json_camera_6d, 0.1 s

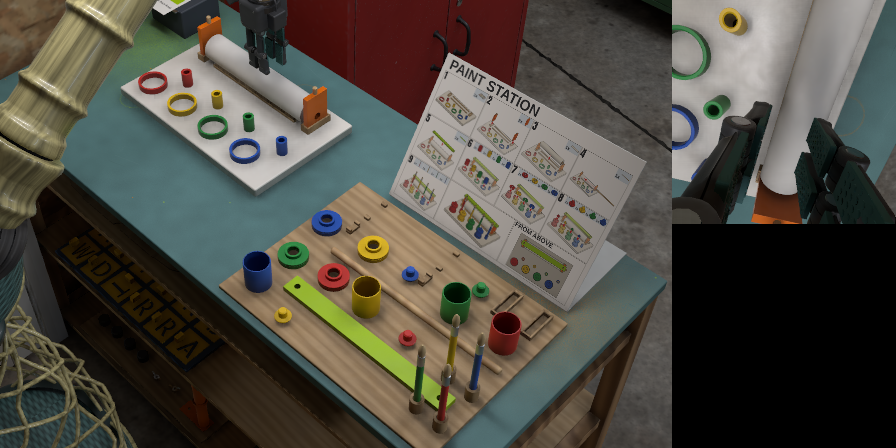R -138 -336 2019, 2 68 73, 71 -52 47, 32. Base. Camera 1407, 0 -68 -73
{"arm": {"position": [-0.138, -0.336, 2.019], "rotation": [-0.699, -0.517, 0.493, 0.715, -0.522, 0.465], "gripper": 0.032}, "base": [0.000, 0.000, 0.000]}

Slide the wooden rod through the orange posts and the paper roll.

{"arm": {"position": [-0.113, -0.305, 1.980], "rotation": [-0.699, -0.519, 0.492, 0.715, -0.516, 0.471], "gripper": 0.032}, "base": [0.000, 0.000, 0.000]}
